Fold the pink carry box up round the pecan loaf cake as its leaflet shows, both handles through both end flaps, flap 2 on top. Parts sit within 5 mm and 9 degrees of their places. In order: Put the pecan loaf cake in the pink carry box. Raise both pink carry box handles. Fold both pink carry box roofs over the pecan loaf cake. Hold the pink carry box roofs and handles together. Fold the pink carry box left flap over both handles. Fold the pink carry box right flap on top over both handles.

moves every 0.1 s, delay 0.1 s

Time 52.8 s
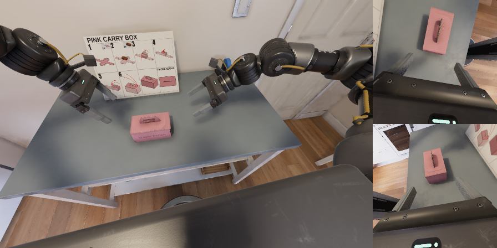C553 R503589341419557487485500599100e618543325 L433584331542591506515500401104e363513278

hold
hold
hold
hold
hold
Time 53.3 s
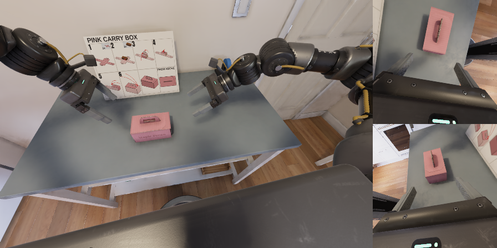C553 R502589341419557487485500599100e618543325 L433584331542591506516500401104e363513278

hold
hold
hold
hold
hold
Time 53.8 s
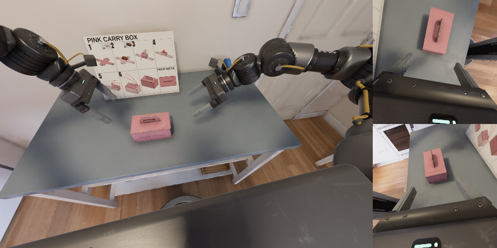C553 R502589341419557487485500599100e618543325 L433584331542591506516500401104e363513278

done
